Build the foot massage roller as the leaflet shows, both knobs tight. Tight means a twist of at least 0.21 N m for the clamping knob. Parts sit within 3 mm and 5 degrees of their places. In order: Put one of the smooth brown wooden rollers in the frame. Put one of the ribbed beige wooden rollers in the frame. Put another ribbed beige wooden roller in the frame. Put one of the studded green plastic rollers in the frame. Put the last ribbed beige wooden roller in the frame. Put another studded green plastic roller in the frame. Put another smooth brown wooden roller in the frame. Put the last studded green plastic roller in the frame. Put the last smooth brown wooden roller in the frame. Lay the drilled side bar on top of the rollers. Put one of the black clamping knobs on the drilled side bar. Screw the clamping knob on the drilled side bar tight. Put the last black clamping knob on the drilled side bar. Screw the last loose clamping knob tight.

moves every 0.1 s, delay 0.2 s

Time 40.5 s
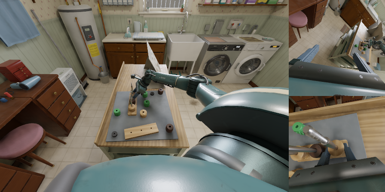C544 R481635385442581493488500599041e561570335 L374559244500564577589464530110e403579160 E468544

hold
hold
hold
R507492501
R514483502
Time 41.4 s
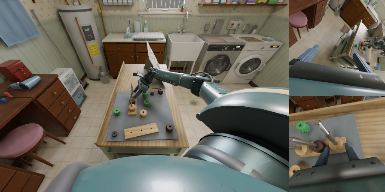C544 R487629386442581494491500600050e569566334 L374559244500564577589464530110e403579160 E468544

R517497506500518496500
R517498506500519496504
R518501506499519496500
R519502506498519496500
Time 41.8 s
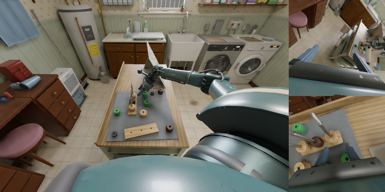C544 R495627388447584507513500599057e578563333 L374559244500564577589464530110e403579160 E468544

R519503506498518496500
R519502506498517496503
R515502504499514497500
R510501502499510498500
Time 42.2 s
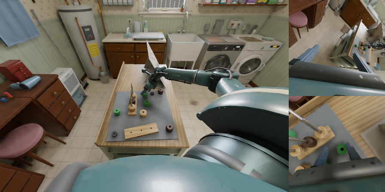C544 R502627391454587518537500593057e581561332 L374559244500564577589464530110e403579160 E468544

R505501501
R502501501500502499500
hold
hold
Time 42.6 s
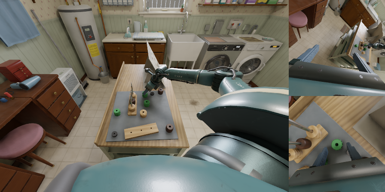C544 R507628392460589523551500586060e583559331 L374559244500564577589464530110e403579160 E468544

hold
R497507501
R495516502
R495521502
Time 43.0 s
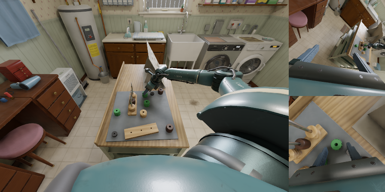C544 R507628392461589524551500586060e583560332 L374559244500564577589464530110e403579160 E468544

R495521503500500500494
R496517503
R497513502
R498508501
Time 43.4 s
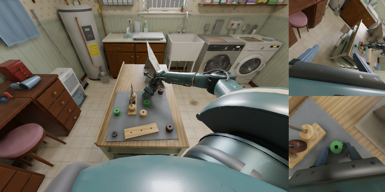C544 R504637393461589523551500586054e578564332 L374559244500564577589464530110e403579160 E468544

R499503500
hold
R501499500500500500481
hold
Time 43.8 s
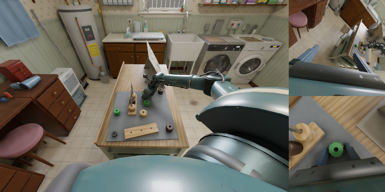C544 R504640393461589523551500586054e577565332 L374559244500564577589464530110e403579160 E468544

hold
hold
hold
hold
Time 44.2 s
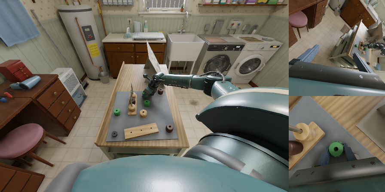C544 R504639393461589523551500586043e577565332 L374559244500564577589464530110e403579160 E468544

hold
R499500500500500500504
hold
R500500500
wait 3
R501489499
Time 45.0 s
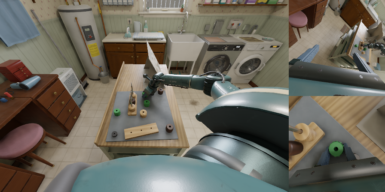C544 R504639393461589523551500586042e577565332 L374559244500564577589464530110e403579160 E468544

R500476498500499500500
R497465496500496500500
R494460494500492500500e507481503
R490459492500487500500
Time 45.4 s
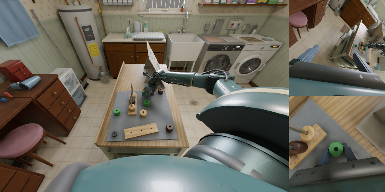C544 R504633393461589523550500586042e579563332 L374559244500564577589464530110e402579160 E468544

R487461491499484500500
R484463490499482500500
R483463490500482500500
R483464490500483500500
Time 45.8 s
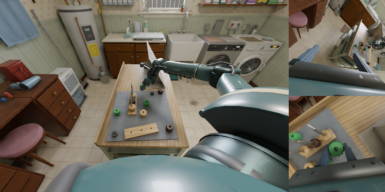C544 R499616389457589515532500595042e581556334 L374559244500564577589464530110e403579160 E468544

R484466491500483500500
R488474493500487500500
R491483495500492500500
R496491498500496500500
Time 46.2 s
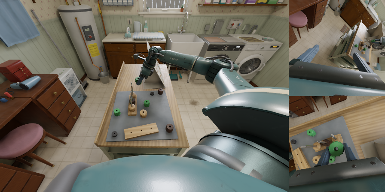C544 R492600385455589503507500600042e577552336 L374559244500564577589464530110e403579160 E468544

R499496499500498500500
hold
R499500500
hold
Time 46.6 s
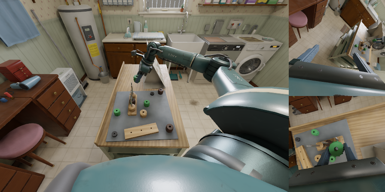C544 R491597384455589501501500600042e575551337 L374559244500564577589464530110e403579160 E468544

hold
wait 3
R490501500
R480502501
R477505501
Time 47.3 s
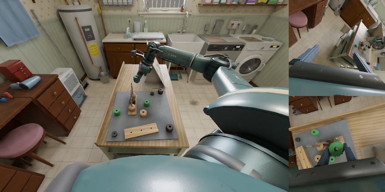C544 R490597384455589501501500600042e573551337 L374559244500564577589464530110e402579160 E468544

R481508501
R490511501
R497514501
R500516500
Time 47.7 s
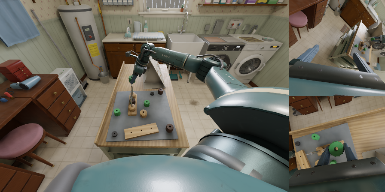C544 R482599385455589501501500600042e567552339 L374559244500564577589464530110e403579160 E468544

R500515500
R500511500
R500508500
R500505500
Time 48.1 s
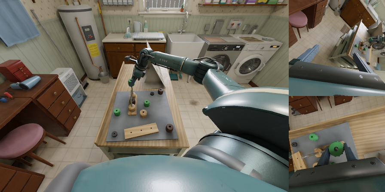C544 R481606385455589501501500600042e566555339 L374559244500564577589464530110e403579160 E468544

hold
hold
hold
R500509500
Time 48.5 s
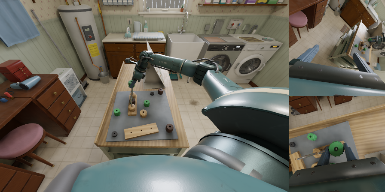C544 R481608385455589501501500600042e566556338 L374559244500564577589464530110e403579160 E468544

R500521500
R500532500
R500536500
R501530500
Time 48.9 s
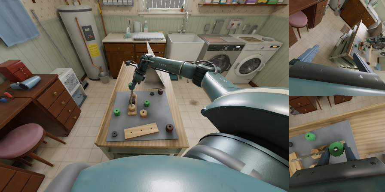C544 R481616385455589501501500600042e565559338 L374559244500564577589464530110e403579160 E468544

R500520500
R500511500
R500505500500500500510
R501501500500500500508
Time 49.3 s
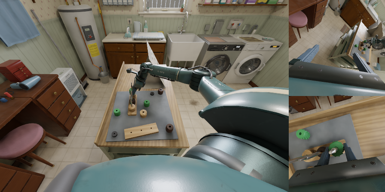C544 R481625385454589501501500600042e563563337 L374559244500564577589464530110e403579160 E468544

hold
hold
R500500500
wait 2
R505492500
R510483499
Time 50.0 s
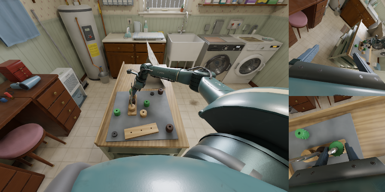C544 R481626385454589501501500600050e563563337 L374559244500564577589464530110e403579160 E468544

R516479498500501500500
R522482496500503500503
R531489493500508501500
R537498490500513502504
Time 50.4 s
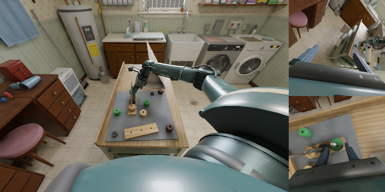C544 R487619384454589501503500600050e571559336 L374559244500564577589464530110e403579160 E468544

R532506483500516502500
R520510475500517502500
R504511468500517502500
R494511465500517502504
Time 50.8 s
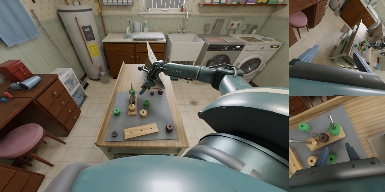C544 R500619378454588511522500597054e588557330 L374559244500564577589464530110e402579160 E468544

R494511461500517502500
R500511459500516502500
R507511458500515502500
R511510460500514501500e512500491
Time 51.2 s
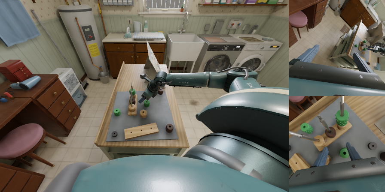C544 R500624363456587523546500589058e594557326 L374559244500564577589464530110e403579160 E468544

R510508469500510501500
R507505481500506501500
R505504490500503500500
hold
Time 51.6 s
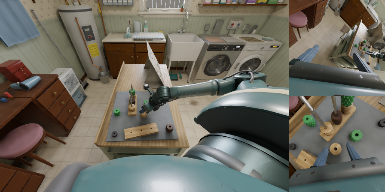C544 R504627348459586531560500580058e598558323 L374559244500564577589464530110e403579160 E468544

hold
R500500500
hold
hold
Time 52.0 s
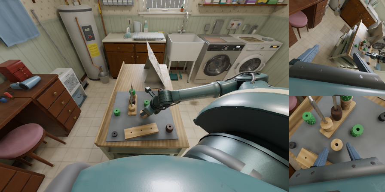C544 R505628346459586532562500579058e598558322 L374559244500564577589464530110e403579160 E468544

hold
R498507501
R495515503
R494520504
R495519504500500500496
R496516503
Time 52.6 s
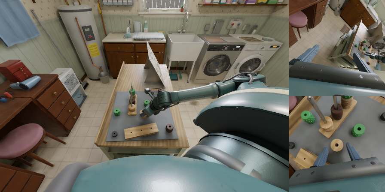C544 R504631346459586532562500579058e597560323 L374559244500564577589464530110e403579160 E468544

R497513502
R498507501
R499502500
hold
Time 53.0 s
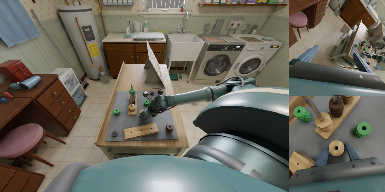C544 R502638348460586532562500579054e594564323 L374559244500564577589464530110e403579160 E468544

R500500500500500500481
hold
hold
hold
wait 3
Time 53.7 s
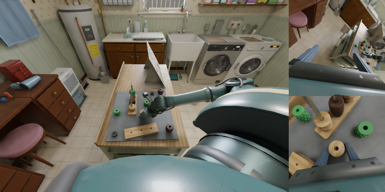C544 R501639348459586532562500579043e594564323 L374559244500564577589464530110e403579160 E468544

hold
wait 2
R501489500
R501476501
R499465505500496500500
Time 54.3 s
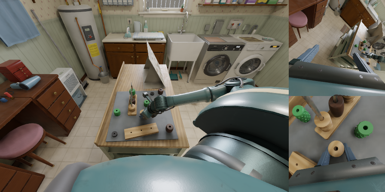C544 R501638348460586532562500579042e594564323 L374559244500564577589464530110e403579160 E468544

R497459510500492500500
R493459517500487500500
R490461521500484500500
R488462524500483500500e493485509
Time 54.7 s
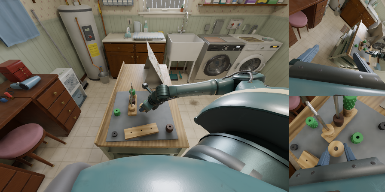C544 R501623351457586528555500583042e596558324 L374559244500564577589464530110e403579160 E468544

R488463525500482500500
R488464525500482500500
R489466523500483500500
R491473518500487500500
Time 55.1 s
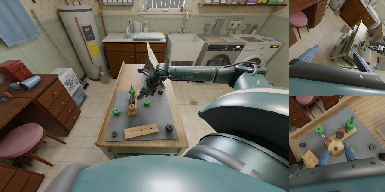C544 R496607361451586516532500595042e594552327 L374559244500564577589464530110e403579160 E468544

R494483512500492500500
R497491506501496500500
R499496503501498500500
hold
